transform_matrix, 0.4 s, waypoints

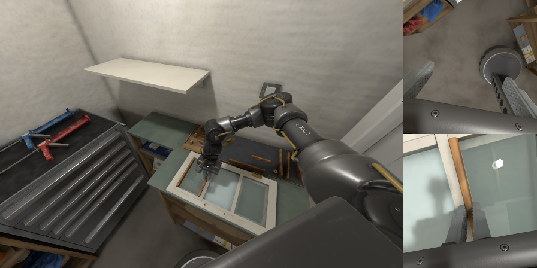R 449 -183 40, -12 13 -98, 71 70 1, 11. L 374 510 358, 0 0 -100, 0 -100 0, 110. Base. Head -21 43. Camera 128 -30 679, 68 -26 -68, -36 -93 0
right matrix: -0.691 0.713 -0.118 0.449 0.700 0.701 0.135 -0.183 0.179 0.011 -0.984 0.040; gripper: 0.011
left matrix: 1.000 0.000 0.000 0.374 0.000 -1.000 -0.001 0.510 0.000 0.001 -1.000 0.358; gripper: 0.110
base: 0.000 0.000 0.000
head: -0.365 0.750

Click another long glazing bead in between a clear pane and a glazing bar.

right matrix: -0.691 0.713 -0.119 0.450 0.700 0.701 0.135 -0.183 0.179 0.010 -0.984 0.042; gripper: 0.022
